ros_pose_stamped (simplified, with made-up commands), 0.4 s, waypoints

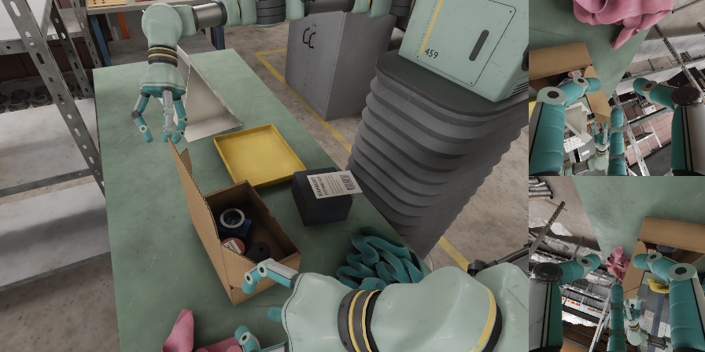R 738 -171 1055, 32 60 -73, -87 50 3, 46, tips 0 -31 146, 26 16 146, -27 16 147. L 735 251 1055, 38 -59 -71, 85 53 1, 45, tips 0 31 146, 26 -15 146, -27 -16 146. Base. Camera 814 386 1460, -36 -61 -71, -87 49 3
right_pose: {position: {x: 0.7380, y: -0.1715, z: 1.0550}, orientation: {x: -0.460, y: 0.809, z: 0.196, w: 0.310}}
right_gripper: {position: 0.0461}
right_thumb: {thumb_x: 0.0000, thumb_y: -0.0311, thumb_z: 0.1463}
right_index: {index_x: 0.0264, index_y: 0.0156, index_z: 0.1464}
right_middle: {middle_x: -0.0271, middle_y: 0.0157, middle_z: 0.1467}
left_pose: {position: {x: 0.7354, y: 0.2515, z: 1.0552}, orientation: {x: 0.453, y: 0.806, z: -0.180, w: 0.336}}
left_gripper: {position: 0.0455}
left_thumb: {thumb_x: 0.0000, thumb_y: 0.0310, thumb_z: 0.1464}
left_index: {index_x: 0.0261, index_y: -0.0149, index_z: 0.1463}
left_middle: {middle_x: -0.0270, middle_y: -0.0156, middle_z: 0.1463}
base: {forward: 0.0000, left: 0.0000, turn_left: 0.000}

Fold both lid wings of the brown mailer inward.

right_pose: {position: {x: 0.7185, y: -0.1473, z: 1.0264}, orientation: {x: -0.522, y: 0.780, z: 0.210, w: 0.274}}
right_gripper: {position: 0.0464}
right_thumb: {thumb_x: 0.0000, thumb_y: -0.0308, thumb_z: 0.1460}
right_index: {index_x: 0.0266, index_y: 0.0159, index_z: 0.1465}
right_middle: {middle_x: -0.0272, middle_y: 0.0158, middle_z: 0.1462}
left_pose: {position: {x: 0.7159, y: 0.2256, z: 1.0271}, orientation: {x: 0.517, y: 0.780, z: -0.192, w: 0.295}}
left_gripper: {position: 0.0463}
left_thumb: {thumb_x: 0.0000, thumb_y: 0.0307, thumb_z: 0.1463}
left_index: {index_x: 0.0264, index_y: -0.0150, index_z: 0.1464}
left_middle: {middle_x: -0.0273, middle_y: -0.0157, middle_z: 0.1463}
